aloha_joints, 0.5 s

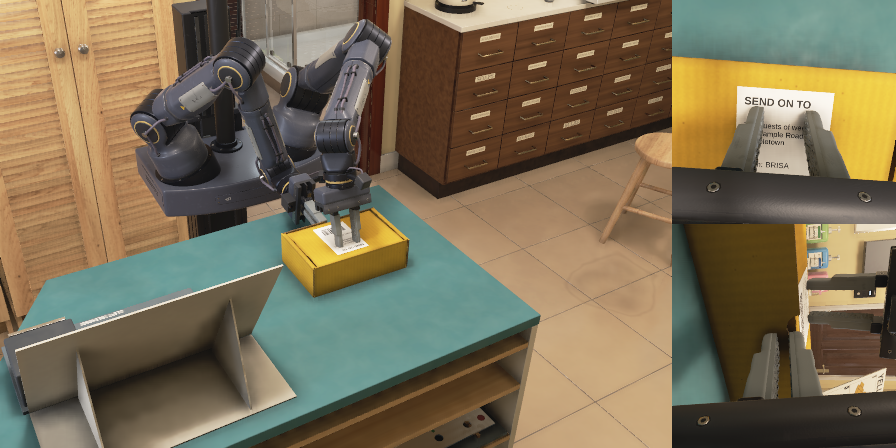R joints -38 65 2 121 40 -87 -108, 496 26 942, 99 3 -14, 14 0 99, 8. L joints -10 53 23 70 -50 62 46, 613 30 969, 27 0 -96, 1 -100 0, 31. Torso joints 518. Base. Camera 1795 -643 1884, -74 40 -54, 47 88 2
[-0.172, 0.929, 0.402, 1.221, -0.874, 1.081, 0.811, 0.28, -0.660, 1.127, 0.030, 2.109, 0.691, -1.525, -1.879, 0.07, 0.518, 0.000, 0.000, 0.000]

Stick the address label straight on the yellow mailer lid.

[-0.188, 0.806, 0.384, 1.485, -0.876, 0.995, 0.947, 0.28, -0.657, 1.124, 0.028, 2.104, 0.689, -1.517, -1.883, 0.08, 0.517, 0.000, 0.000, 0.000]
